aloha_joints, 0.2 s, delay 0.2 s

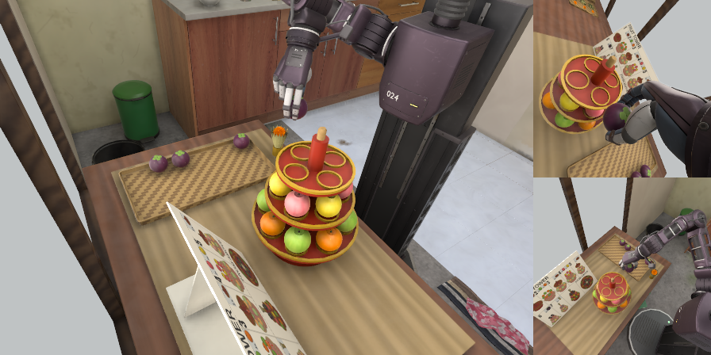R joints 124 46 -103 119 94 -66 45, 444 -79 309, -8 -5 -100, 86 50 -9, 44, tips 12 9 105, 20 65 105, 5 65 105, -9 35 48, -18 34 44. Torso joints 648. Base. Camera 903 325 659, -51 -53 -67, -75 66 6
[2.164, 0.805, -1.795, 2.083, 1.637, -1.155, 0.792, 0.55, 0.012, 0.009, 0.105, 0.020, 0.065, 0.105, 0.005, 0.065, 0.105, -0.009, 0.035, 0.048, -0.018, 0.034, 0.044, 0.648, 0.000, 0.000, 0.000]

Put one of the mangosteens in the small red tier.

[2.192, 0.514, -1.677, 1.760, 1.790, -1.224, 0.684, 0.36, 0.013, 0.016, 0.105, 0.019, 0.061, 0.105, 0.005, 0.061, 0.104, -0.008, 0.035, 0.049, -0.017, 0.034, 0.044, 0.648, 0.000, 0.000, 0.000]
